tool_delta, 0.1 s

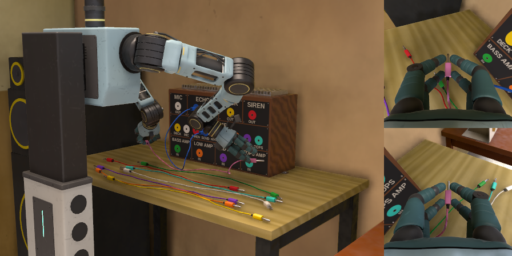R 205 402 1698, 81 57 -15, -18 0 -98, 6, tips 18 -11 131, 19 11 131, -19 13 132, -19 -13 132. L -186 398 1985, -17 58 80, 95 -10 28, 5, tips 19 11 131, 19 -11 131, -19 -13 132, -19 13 132. Base. Camera 511, 0 18 98, 100 0 0

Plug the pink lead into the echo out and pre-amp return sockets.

R481464452520500486501t500500500i500501500m500494498r500507497 L516508479482496514501t500500500i500500500m500506497r500495498
